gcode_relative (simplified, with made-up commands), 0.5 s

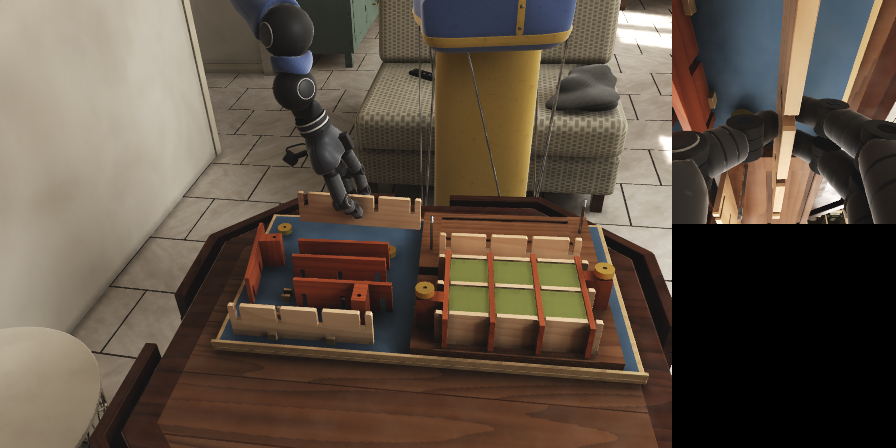R 788 -308 850, -4 34 -94, -100 4 6, 2, tips 0 -13 176, 15 11 177, -15 11 178. Camera 1769 -151 1493, -81 -16 -57, -14 99 -8

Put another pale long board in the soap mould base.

G91 G1 X-19.8 Y114.9 Z8.1 A0.1 B-0.2 C0.4 S0.0
M100 (middle) 0.0 -0.9 -0.3
